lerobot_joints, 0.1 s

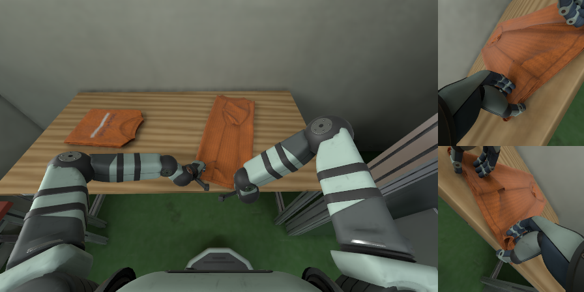R joints 99 9 47 118 58 46 16, 422 -79 22, -1 0 -100, 100 1 -1, 36, tips 13 15 104, 17 63 106, 4 63 105, -10 64 102. L joints 81 34 69 108 36 45 -50, 485 83 15, 3 -2 -100, -96 27 -4, 35, tips 13 -15 104, 17 -63 105, 3 -63 105, -11 -64 102. Torso joints 761. Base. Head 0 52. Camera 130 0 687, 61 0 -79, 0 -100 0
{"right_j1.pos": 98.9, "right_j2.pos": 9.4, "right_j3.pos": 46.8, "right_j4.pos": 118.2, "right_j5.pos": 58.3, "right_j6.pos": 45.8, "right_j7.pos": 16.0, "right_grip.pos": 44, "right_thumb_x.pos": 12.7, "right_thumb_y.pos": 14.8, "right_thumb_z.pos": 104.4, "right_index_x.pos": 17.5, "right_index_y.pos": 62.9, "right_index_z.pos": 105.5, "right_middle_x.pos": 3.6, "right_middle_y.pos": 63.3, "right_middle_z.pos": 105.0, "right_ring_x.pos": -10.5, "right_ring_y.pos": 63.6, "right_ring_z.pos": 101.9, "left_j1.pos": 80.6, "left_j2.pos": 34.4, "left_j3.pos": 68.6, "left_j4.pos": 108.1, "left_j5.pos": 36.0, "left_j6.pos": 45.3, "left_j7.pos": -50.1, "left_grip.pos": 44, "left_thumb_x.pos": 12.5, "left_thumb_y.pos": -15.5, "left_thumb_z.pos": 104.5, "left_index_x.pos": 17.3, "left_index_y.pos": -63.1, "left_index_z.pos": 105.0, "left_middle_x.pos": 3.4, "left_middle_y.pos": -63.2, "left_middle_z.pos": 105.4, "left_ring_x.pos": -10.9, "left_ring_y.pos": -63.8, "left_ring_z.pos": 102.2, "t1.pos": 760.6, "forward.pos": 0.0, "left.pos": 0.0, "turn_left.pos": 0.0, "pan.pos": -0.1, "tilt.pos": 51.9}

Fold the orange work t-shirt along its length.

{"right_j1.pos": 98.9, "right_j2.pos": 9.4, "right_j3.pos": 46.8, "right_j4.pos": 118.2, "right_j5.pos": 58.6, "right_j6.pos": 46.0, "right_j7.pos": 16.4, "right_grip.pos": 44, "right_thumb_x.pos": 13.0, "right_thumb_y.pos": 14.4, "right_thumb_z.pos": 104.3, "right_index_x.pos": 17.7, "right_index_y.pos": 63.4, "right_index_z.pos": 105.3, "right_middle_x.pos": 3.6, "right_middle_y.pos": 64.0, "right_middle_z.pos": 105.1, "right_ring_x.pos": -10.2, "right_ring_y.pos": 63.7, "right_ring_z.pos": 101.8, "left_j1.pos": 80.5, "left_j2.pos": 34.3, "left_j3.pos": 68.6, "left_j4.pos": 107.8, "left_j5.pos": 36.0, "left_j6.pos": 45.0, "left_j7.pos": -50.1, "left_grip.pos": 44, "left_thumb_x.pos": 12.7, "left_thumb_y.pos": -14.9, "left_thumb_z.pos": 104.3, "left_index_x.pos": 17.1, "left_index_y.pos": -63.1, "left_index_z.pos": 105.1, "left_middle_x.pos": 3.1, "left_middle_y.pos": -64.3, "left_middle_z.pos": 106.1, "left_ring_x.pos": -10.9, "left_ring_y.pos": -63.6, "left_ring_z.pos": 102.2, "t1.pos": 760.5, "forward.pos": 0.2, "left.pos": 0.0, "turn_left.pos": 0.0, "pan.pos": 0.1, "tilt.pos": 52.0}
